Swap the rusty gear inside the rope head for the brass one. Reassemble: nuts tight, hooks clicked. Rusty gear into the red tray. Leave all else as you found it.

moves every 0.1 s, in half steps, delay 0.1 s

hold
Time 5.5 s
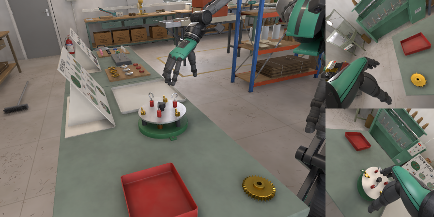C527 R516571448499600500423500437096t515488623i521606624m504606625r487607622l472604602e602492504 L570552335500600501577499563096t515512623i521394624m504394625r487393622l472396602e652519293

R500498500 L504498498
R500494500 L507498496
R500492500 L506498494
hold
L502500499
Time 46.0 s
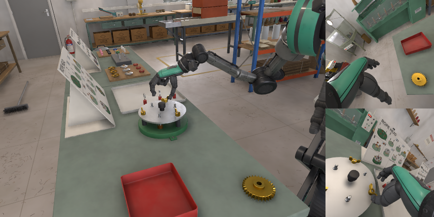C527 R494594466474597503404474512053t516511625i524579625m506579625r490540566l479539560e603590481 L572552334500600501577499563096t515512623i521394624m504394625r487393622l472396602e653519293

R454500495t497503499
R459498479t498505499
R476498463t500506500
R493498454t502506500
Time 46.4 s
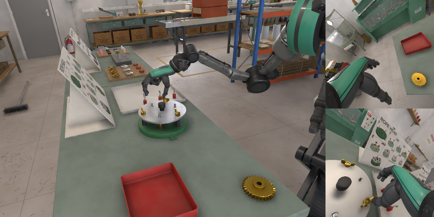C527 R486594465475597504404474512053t511511624i524579625m506579625r490540566l479539560e596589480 L571552334500600501577499563096t515512623i521394624m504394625r487393622l472396602e653519293

R513498457498500501500t504505500
R527500462t506503500
R541502480t506500501e531508503
R548502497t506497501
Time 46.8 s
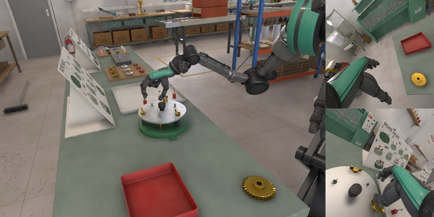C527 R489593457474597503404474512044t513520623i524579625m506579625r490540566l479539560e598590478 L571552334500600501577499563096t515512623i521394624m504394625r487393622l472396602e653519293

R544502517t504495501
R532500533t502493501
R512500543t499493501
R493500547t497494500
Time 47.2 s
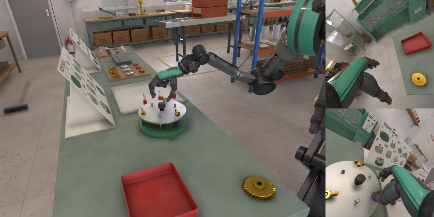C527 R496593460474597503404474512047t519518624i524579625m506579625r490540566l479539560e604591480 L572552334500600501577499563096t515512623i521394624m504394625r487393622l472396602e653519293

R475500538t495496500
R461498525t494498500
R455498506t494501500
R457498487t496504499
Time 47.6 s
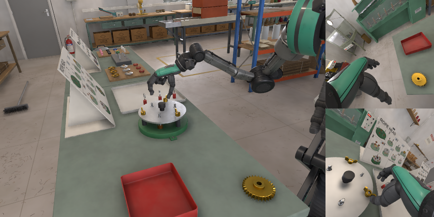C527 R492593467475597503404474512055t517509625i524579625m506579625r490540566l479539560e602590482 L572552334500600501577499563096t515512623i521394624m504394625r487393622l472396602e653519293

R468498470t498506499
R482498458t500507499
R502500453t502507500
R520498457t505506500
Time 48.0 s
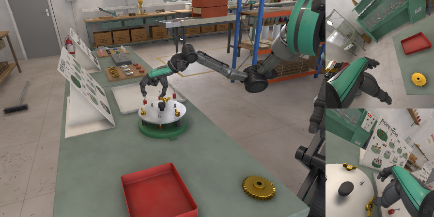C527 R485593463475597503404474512053t510511624i524579625m506579625r490540566l479539560e595589480 L571552334500600501577499563096t515512623i521394624m504394625r487393622l472396602e653519293

R537500471t507504501
R547502486t507499501
R546502509t505496501
R538500527t503494501
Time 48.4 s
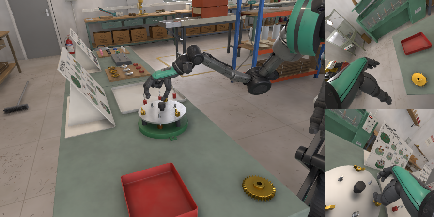C527 R492593457474597503404474512043t516521624i524579625m506579625r490540566l479539560e601591479 L571552334501600501577499563096t515512623i521394624m504394625r487393622l472396602e653519293

R522500540t501493501e530494518
R504500546t498492500
R483500541
R468500533t495496500
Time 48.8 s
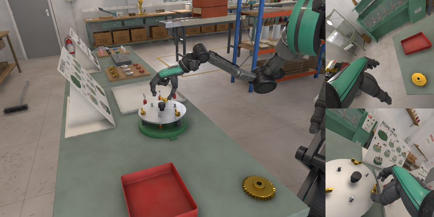C527 R496593464474597503404474512051t520513625i524579625m506579625r490540566l479539560e604590482 L572552334500600501577499563096t515512623i521394624m504394625r487393622l472396602e653519293

R456498515t494499500
R453498498t494502500
R463500477t496505500
R476500463t499507500
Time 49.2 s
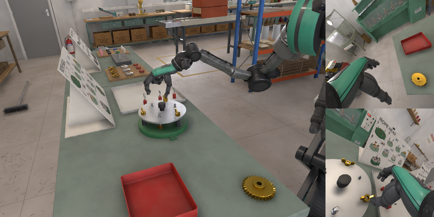C527 R488593467475597503404474512057t514508624i524579625m506579625r490540566l479539560e599588482 L572552334500600501577499563096t515512623i521394624m504394625r487393622l472396602e653519293

R494498455t501508500
R512498455t504507500
R530498463t506505500
R541500475t507502500
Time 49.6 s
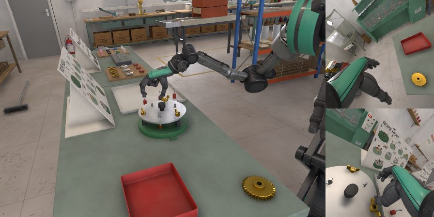C527 R486593460474597503404474512049t509515624i524579625m506579625r490540566l479539560e595589480 L571552334500600500577499563096t515512623i521394624m504394625r487393622l472396602e653519293

R546502498t506498500
R544502517t504495501
R528500526t502494501
R513500525t500493501
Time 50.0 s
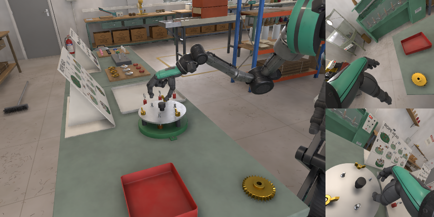C527 R494593458474597503404474512044t518520624i524579625m506579625r490540566l479539560e602591480 L571552334501600501577499563096t515512623i521394624m504394625r487393622l472396602e653519293

R502500517t498494500
Rt496495500
Rt495497500
Rt495498500
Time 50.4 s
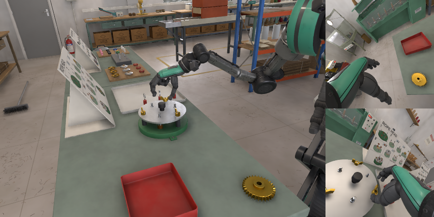C527 R496593461474597503404474512050t519514625i524579625m506579625r490540566l479539560e604590481 L571552334500600501577499563096t515512623i521394624m504394625r487393622l472396602e653519293

Rt495499500
R499498514
R496498530t496500500
R482500535
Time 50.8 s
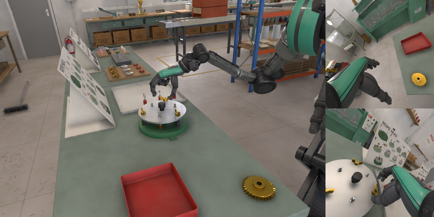C527 R496593463474597503404474512052t516512625i524579625m506579625r490540566l479539560e605590481 L571552334500600501577499563096t515512623i521394624m504394625r487393622l472396602e653519293

R468498529t496501499
R459498513t496502499
R457498496t497504499
R464500476t499505500e466490500
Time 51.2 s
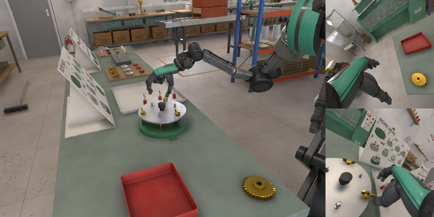C527 R491593467475597503404474512054t513510624i524579625m506579625r490540566l479539560e601589482 L572552334500600501577499563096t515512623i521394624m504394625r487393622l472396602e653519293

R475498466t501506500
R493498458t503506500
R510498456t505505500
R526500463t506503500
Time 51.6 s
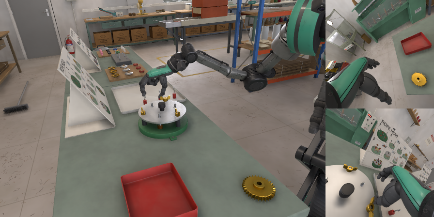C527 R485593462474597503404474512050t509515624i524579625m506579625r490540566l479539560e595587481 L571552334500600501577499563096t515512623i521394624m504394625r487393622l472396602e653519293

R539502475t507499501
R546502496t506496501
R543502513t504494501
R532500530t501495501
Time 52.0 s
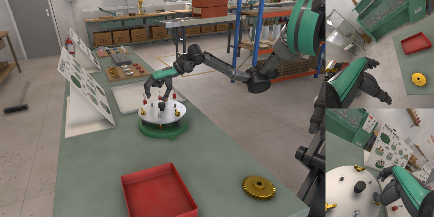C527 R492592457474597503404474512045t516519624i524579625m506579625r490540566l479539560e599590480 L571552334501600501577499563096t515512623i521394624m504394625r487393622l472396602e653519293

R518500538t498498500
R498500542
R482502539
R468500529
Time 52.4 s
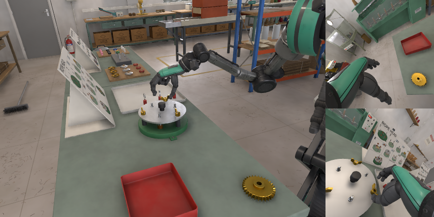C527 R496593464474597503404474512049t516515624i524579625m506579625r490540566l479539560e605590482 L572552334500600501577499563096t515512623i521394624m504394625r487393622l472396602e653519293

R460498515
R459498495
R464500479
R476500465
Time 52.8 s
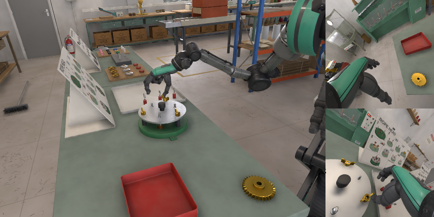C527 R488593467474597503404474512050t516515624i524579625m506579625r490540566l479539560e599588483 L571552334500600501577499563096t515512623i521394624m504394625r487393622l472396602e653519293

R492498459
R509498459
R524498464
R536500478
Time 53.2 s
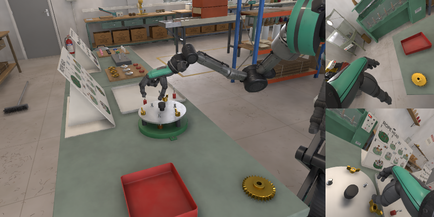C527 R486593459474597503404474512049t515515624i524579625m506579625r490540566l479539560e595588480 L571552334500600501577499563096t515512623i521394624m504394625r487393622l472396602e653519293

R543500495e534504509
R542500514
R533498528
R518500538
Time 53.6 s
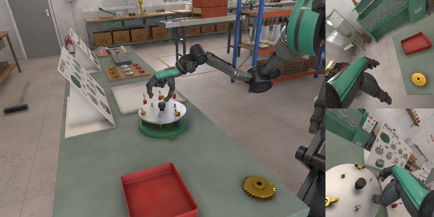C527 R494593458474596503404474512049t515515624i524579625m506579625r490540566l479539560e601589481 L571552334500600501577499563096t515512623i521394624m504394625r487393622l472396602e653519293

R502500542
R491502534
R486502521
R489500508
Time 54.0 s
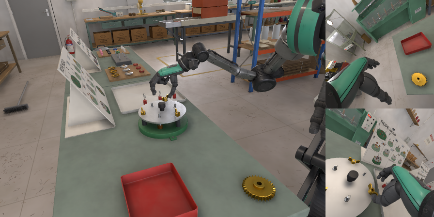C527 R495593466474597503404474512049t515515624i524579625m506579625r490540566l479539560e604589483 L571552334500600501577499563096t515512623i521394624m504394625r487393622l472396602e653519293

hold
R500498500
hold
Rt500502500i500498500m500498500
R510504493500500491500t500505500i500495500m500495500
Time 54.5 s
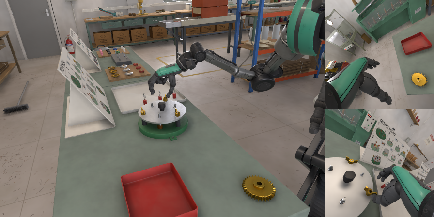C527 R494593466474597503404474512049t515515624i524579625m506579625r490540566l479539560e604589483 L572552334500600501577499563096t515512623i521394624m504394625r487393622l472396602e653519293

R518508483499498482500i500495500m500494500
R519510476498498476500t499505500i500495500
R513510475497498474500t499504500i500495500m500496500
R508506482497498474500t500504500i500495500m500496500
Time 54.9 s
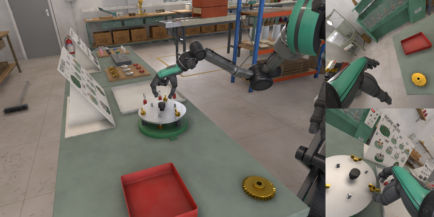C527 R498595463486599502402486511038t515520624i524573625m506573625r490540566l479539560e599587484 L572552334500600501577499563096t515512623i521394624m504394625r487393622l472396602e653519293

R505506493497498477500t500504500i500496500m500496500
R504502498499498485500i500498500m500499500
Rt500507498i499496499m500497499r500500498l500500499
R500498500t500501500i500499500m501500500r500499500l500499500
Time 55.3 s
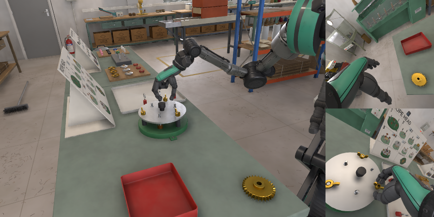C527 R499596461500600500401500510029t515524624i524568625m506569625r490540566l479539559e595585484 L571552334500600501577499563096t515512623i521394624m504394625r487393622l472396602e653519293

Rt500504499i500497499m500498499r500500499l500500499
Rt500498501i500500501m500500501r500500501l500500501
Rt500504501i500494501m500494501
Rt500509501i500491501m500490501
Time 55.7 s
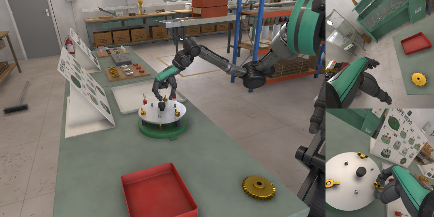C527 R499596461500600500401500510024t515527624i524565626m506567625r490540566l479539560e595585484 L571552334500600501577499563096t515512623i521394624m504394625r487393622l472396602e653519293

Rt500504499i500497499m500498499
Rt500501499i500496499m500498499
Rt500503499i500496499m500497499
Rt501509498i499493499m500494499r500500498l500500498
